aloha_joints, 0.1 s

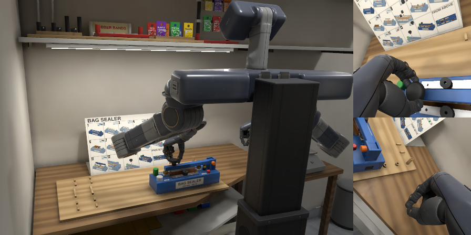R joints 73 58 -74 99 76 -75 -28, 473 -266 180, 0 0 -100, 70 71 0, 0, tips 11 45 124, 19 54 124, 6 44 68, -10 41 60, -22 40 54. L joints 30 58 -90 111 23 -113 103, 437 119 147, 0 0 -100, -80 -60 0, 29, tips 14 -24 124, 25 -68 125, 6 -69 125, -10 -43 56, -22 -42 51. Torso joints 647. Base. Camera -738 489 657, 92 -29 -25, -30 -95 3
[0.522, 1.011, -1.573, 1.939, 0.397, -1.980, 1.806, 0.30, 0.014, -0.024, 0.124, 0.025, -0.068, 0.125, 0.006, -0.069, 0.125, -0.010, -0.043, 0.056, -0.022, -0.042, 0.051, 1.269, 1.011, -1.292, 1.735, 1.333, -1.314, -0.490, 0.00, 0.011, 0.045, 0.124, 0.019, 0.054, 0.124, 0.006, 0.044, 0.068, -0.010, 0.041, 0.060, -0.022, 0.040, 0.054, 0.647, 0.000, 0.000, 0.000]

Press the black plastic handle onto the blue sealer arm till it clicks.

[0.522, 1.009, -1.574, 1.938, 0.396, -1.980, 1.807, 0.15, 0.020, -0.064, 0.107, 0.021, -0.046, 0.118, 0.005, -0.048, 0.116, -0.010, -0.043, 0.056, -0.021, -0.041, 0.052, 1.268, 1.011, -1.292, 1.734, 1.333, -1.313, -0.490, 0.00, 0.013, 0.047, 0.124, 0.020, 0.053, 0.124, 0.006, 0.044, 0.067, -0.010, 0.041, 0.060, -0.021, 0.040, 0.055, 0.647, 0.000, 0.000, 0.000]
